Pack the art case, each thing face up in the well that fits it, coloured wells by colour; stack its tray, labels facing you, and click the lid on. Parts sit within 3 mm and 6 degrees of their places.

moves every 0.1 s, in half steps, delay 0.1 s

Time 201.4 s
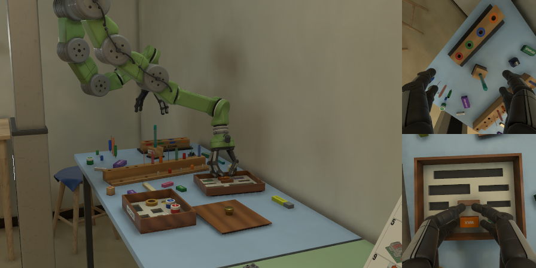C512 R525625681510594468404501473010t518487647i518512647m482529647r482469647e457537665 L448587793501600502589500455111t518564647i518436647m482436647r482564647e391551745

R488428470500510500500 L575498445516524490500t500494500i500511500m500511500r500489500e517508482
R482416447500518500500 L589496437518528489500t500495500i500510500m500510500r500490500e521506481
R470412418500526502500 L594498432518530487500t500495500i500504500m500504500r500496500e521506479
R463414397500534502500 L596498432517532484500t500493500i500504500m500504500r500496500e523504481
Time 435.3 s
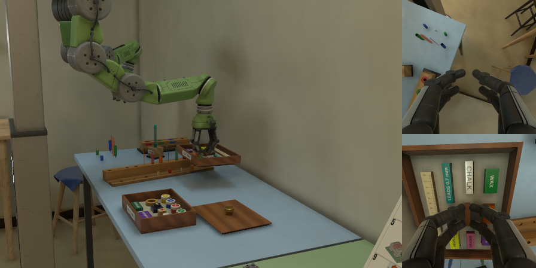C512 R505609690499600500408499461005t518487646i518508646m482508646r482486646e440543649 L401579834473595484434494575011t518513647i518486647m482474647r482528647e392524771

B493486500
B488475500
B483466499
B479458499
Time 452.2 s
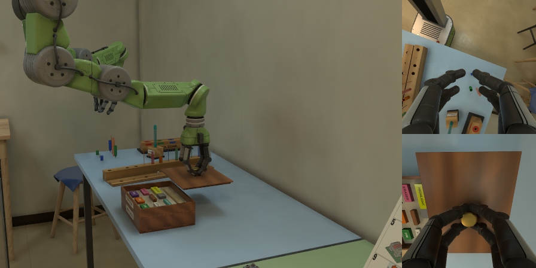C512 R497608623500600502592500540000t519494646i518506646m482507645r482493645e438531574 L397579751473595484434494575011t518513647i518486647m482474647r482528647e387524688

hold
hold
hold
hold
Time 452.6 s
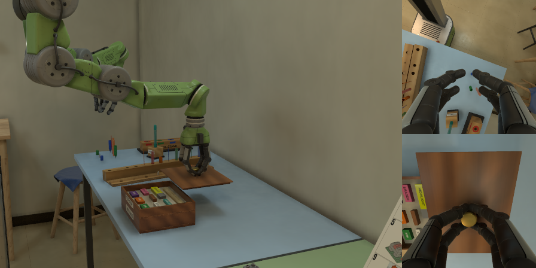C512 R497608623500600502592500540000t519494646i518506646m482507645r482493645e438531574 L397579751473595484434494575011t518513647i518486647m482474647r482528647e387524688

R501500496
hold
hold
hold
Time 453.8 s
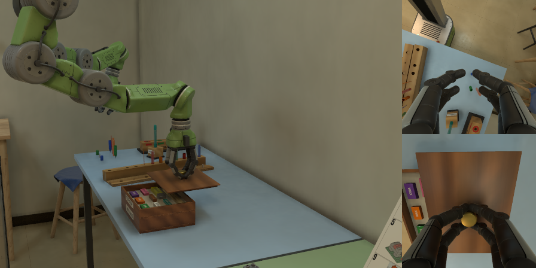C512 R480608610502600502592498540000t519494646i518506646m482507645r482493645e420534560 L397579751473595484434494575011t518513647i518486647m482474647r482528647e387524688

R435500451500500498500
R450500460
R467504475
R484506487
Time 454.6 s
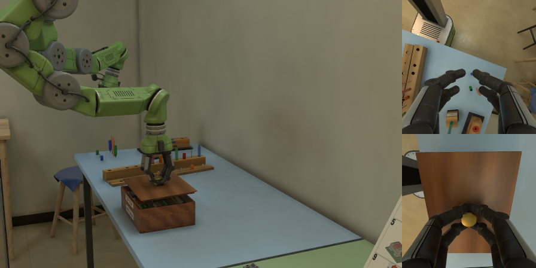C512 R469609602503600502592497540000t519494646i518506646m482507645r482493645e409533551 L397579751473595484434494575011t518513647i518486647m482474647r482528647e387524688

R499502496
R499508494
R499512492
R499512494
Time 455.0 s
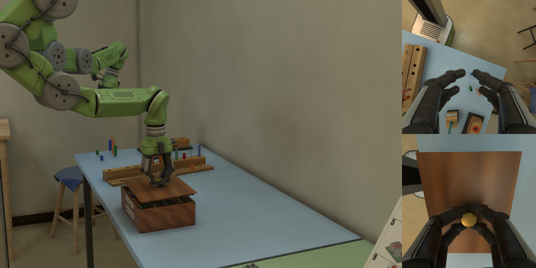C512 R469611601502600502592497540000t519494646i518506646m482507645r482493645e409534551 L397579751473595484434494575011t518513647i518486647m482474647r482528647e387524688

R499512496
R498510498
R498506500
R495502503
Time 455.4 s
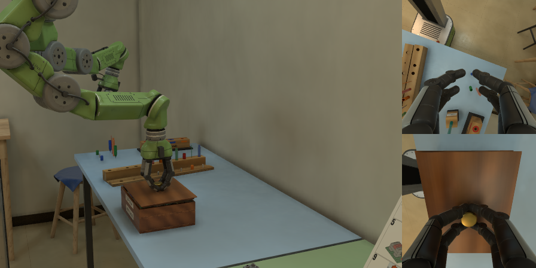C512 R469614601503600502592497540000t519494646i518506646m482507645r482493645e409535551 L397579751473595484434494575011t518513647i518486647m482474647r482528647e387524688

R495498507
R495498507
hold
R498502498502500500500
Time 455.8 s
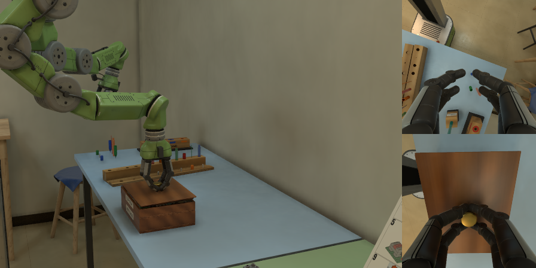C512 R468614603503600502592497540000t519494646i518506646m482507645r482493645e410535551 L397579751473595484434494575011t518513647i518486647m482474647r482528647e387524688

R496500497
R493498495
R491498495
R489500494
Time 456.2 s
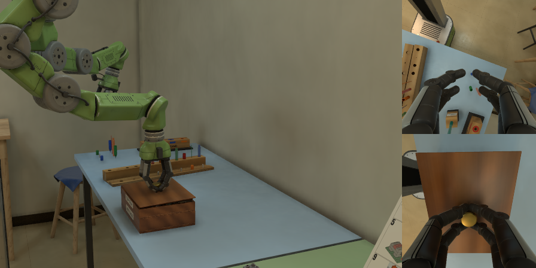C512 R467614602502600502592497540000t519494646i518506646m482507645r482493645e409535551 L397579751473595484434494575011t518513647i518486647m482474647r482528647e387524688

R494500497500500502500
R498502498499500504500
R498504498499500506500
R501502496
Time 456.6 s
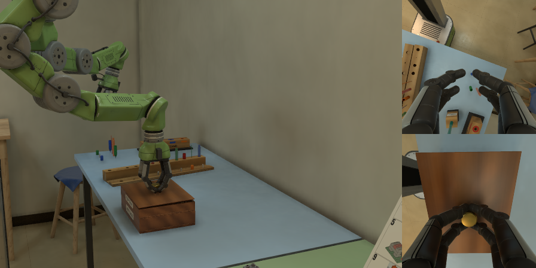C512 R467615602500600502592499540000t519494646i518506646m482507645r482493645e410535551 L397579751473595484434494575011t518513647i518486647m482474647r482528647e387524688

R499500496500500502500
hold
R498498498
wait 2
R498500498
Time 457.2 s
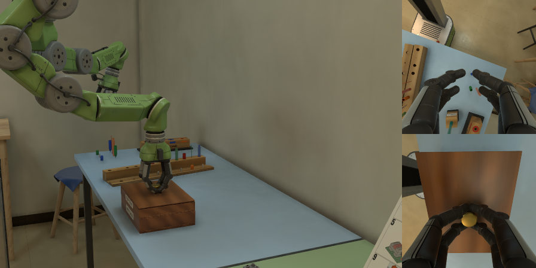C512 R467615602499600502592500540000t519494646i518506646m482507645r482493645e410535552 L397579751473595484434494575011t518513647i518486647m482474647r482528647e387524688

R498504498
R498510498
R496518497
R496526497
R497532495
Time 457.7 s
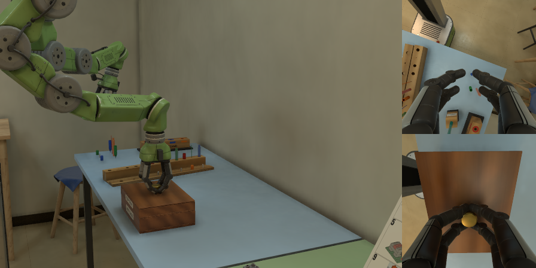C512 R467616602500600502592499540000t519494645i518506646m482507645r482493645e411535552 L396579750473595484434494575011t518513647i518486647m482474647r482528647e387524688

R497534495
R497536495
hold
hold
R497526495
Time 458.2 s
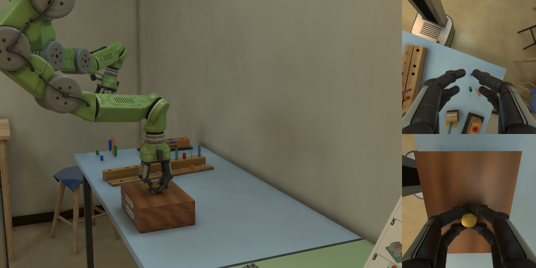C512 R467616602500600502592499540000t519494645i518506645m482506645r482493645e411535552 L396579750473595484434494575011t518513647i518486647m482474647r482528647e387524688

R497516495
R496506497
R496498497
R496496497
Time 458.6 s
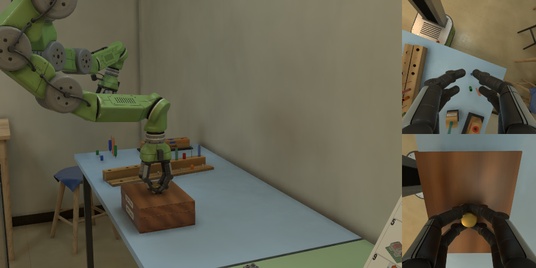C512 R467616602499600502592500540000t519494646i518506645m482506645r482493645e410535552 L397579751473595484434494575011t518513647i518486647m482474647r482528647e387524688

R496496497t500509496i500487494m500488495r500511495
hold
hold
R496498497
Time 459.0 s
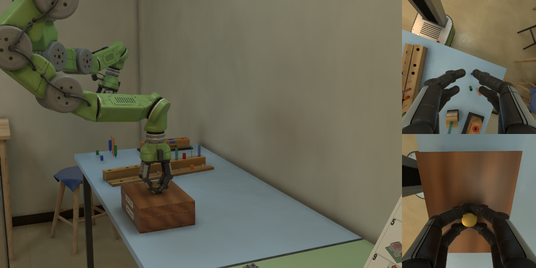C512 R467616602499600502592500540000t519495646i518506646m482507645r482493645e410535552 L397579751473595484434494575011t518513647i518486647m482474647r482528647e387524688

Rt499503498i500493496m500494497r500505497
Rt499492500i500505500m500505500r500494500
Rt499485501i500513501m500513501r500487501
R498498498t500485501i500515501m500514501r500486501
Rt500490501i500514501m500514502r500489502
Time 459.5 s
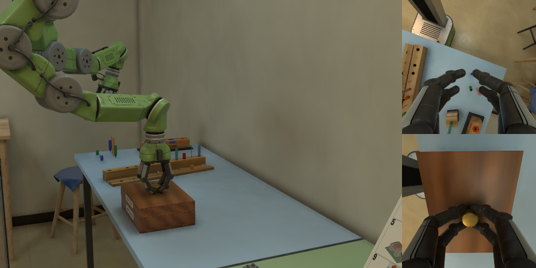C512 R467616602499600502592500540019t518482646i518516646m482516646r482483646e410535552 L397579751473595484434494575011t518513647i518486647m482474647r482528647e387524688

Rt500497500i500506500m500507501r500495501
Ri500501500m500503500
Rm500501500r500499500
hold
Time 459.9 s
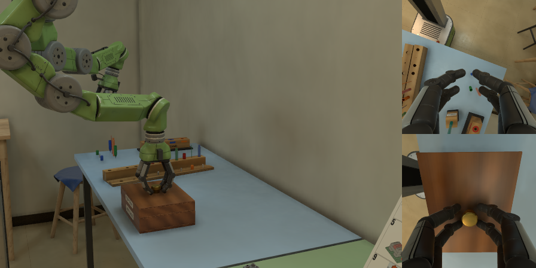C512 R467615602499600502592500540027t518479646i518522647m482522646r482479646e410535552 L397579751473595484434494575011t518513647i518486647m482474647r482528647e387524688

Ri500499500m500499500
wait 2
R498494498t500494500i500506500m500506500r500492500
R498486498t500488500i500512500m500514500r500485500
R494464497t500484500i500517500m500517500r500482500e493492495
R484442496t500483500i500518500m500518500r500483500e486486488
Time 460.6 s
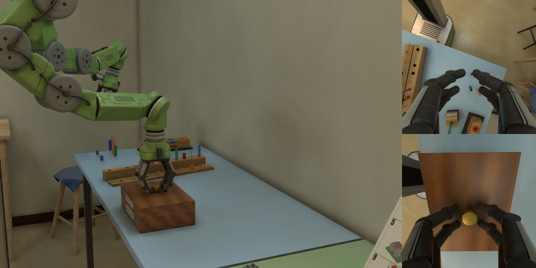C512 R467613602499600502592500540042t518470647i518529647m482530647r482469647e409534551 L397579751473595484434494575011t518513647i518486647m482474647r482528647e387524688

R462422494t500483500i500519500m500517500r500483500e473484476
R442414493t500482500i500519500m500518500r500483500e465490466
R445418491t500482500i500519500m500518500r500482500e470496469
R459432492t500485500i500518500m500518500r500482500e483502481 Le500500500
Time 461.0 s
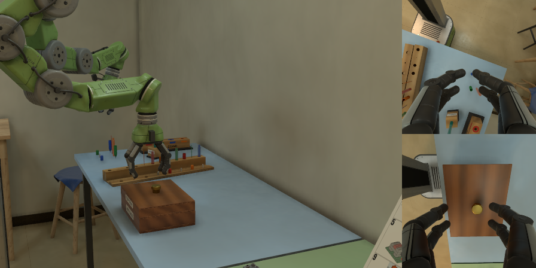C512 R458597601500600502592499540088t518448647i518551647m482551647r482449647e403532544 L397579751473595484434494575011t518513647i518486647m482474647r482528647e387524688

R479454495t500483500i500518500m500518500r500482500e495502493
R494478497i500514499m500514499r500486499e502502502 Le500498500
R500492498e503500505
Rt500495500m500503500r500497500e504502503 Le500498500
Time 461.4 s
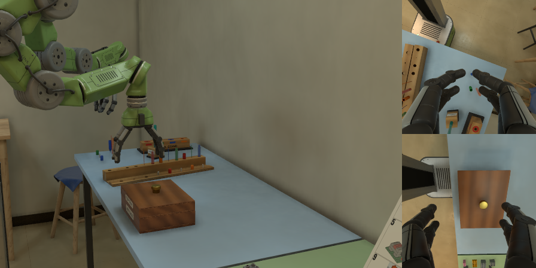C512 R454588600500600502592500540126t518429647i518573647m482573647r482427646e402532543 L397579751473595484434494575011t518513647i518486647m482474647r482528647e387523688

Rt500498500
hold
hold
hold
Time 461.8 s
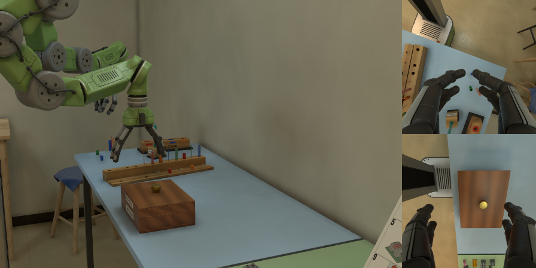C512 R454588600499600502592500540126t518426647i518574646m482575647r482425647e402532543 L397579751473595484434494575011t518513647i518486647m482474647r482528647e387523688

hold
hold
hold
hold
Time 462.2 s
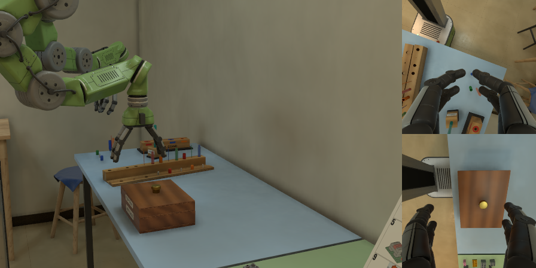C512 R454588600499600502592500540126t518426647i518574646m482574647r482426647e402532543 L397579751473595484434494575011t518513647i518486647m482474647r482528647e387523688

hold
hold
hold
hold
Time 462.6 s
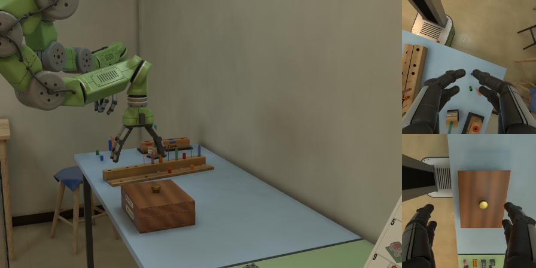C512 R454588600499600502592500540126t518426647i518574646m482574647r482426647e402532543 L397579751473595484434494575011t518513647i518486647m482474647r482528647e387523688

hold
hold
hold
hold
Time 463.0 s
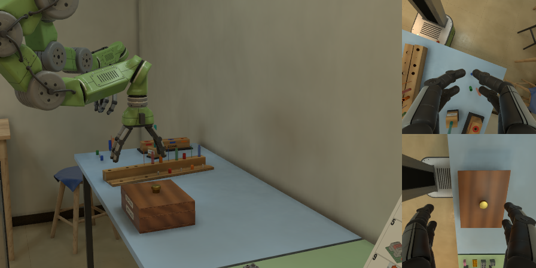C512 R454588600499600502592500540126t518426647i518574646m482574647r482426647e402532543 L397579751473595484434494575011t518513647i518486647m482474647r482528647e387523688

done
